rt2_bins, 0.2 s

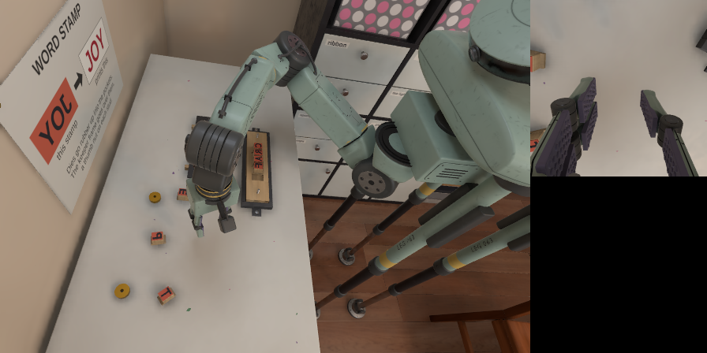R 638 145 78, 0 -1 -100, -91 -41 1, 44. Base. Camera 634 431 658, -16 -57 -80, -98 3 18

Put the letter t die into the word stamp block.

0 150 162 129 128 129 150 162 128 128 128
